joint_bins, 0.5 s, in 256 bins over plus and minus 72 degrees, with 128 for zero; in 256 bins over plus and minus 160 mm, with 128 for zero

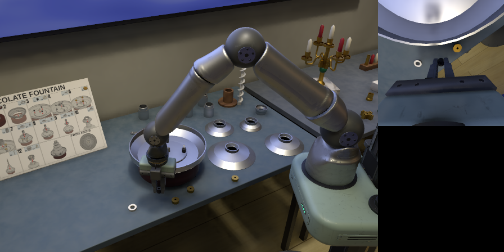R joints 0 46 -2 99 3 34 92, 576 -20 74, 0 0 -100, -99 11 -1, 14. Torso joints 505. Base. Camera 476 828 874, 0 -84 -54, -100 -1 1

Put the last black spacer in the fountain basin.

146 115 134 123 122 145 103 1 127 128 128 128
